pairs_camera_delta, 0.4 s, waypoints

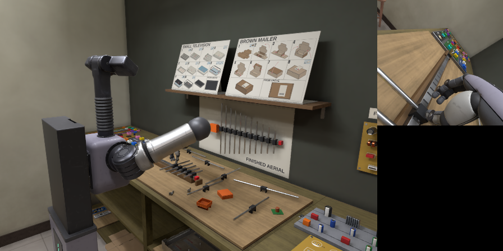R -75 186 1399, -7 95 31, -59 -29 76, 20, tips 12 23 105, 20 56 106, 5 55 105, -8 34 52. Base. Camera 572, 0 -98 -22

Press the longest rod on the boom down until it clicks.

position x=-2 y=+15 z=+7 grip=+1 thumb thumb_x=+0 thumb_y=+0 thumb_z=+0 index index_x=+0 index_y=+0 index_z=+0 middle middle_x=+0 middle_y=+0 middle_z=+0 ring ring_x=+0 ring_y=+0 ring_z=+2 | base forward=+0 left=+0 turn_left=+0.0
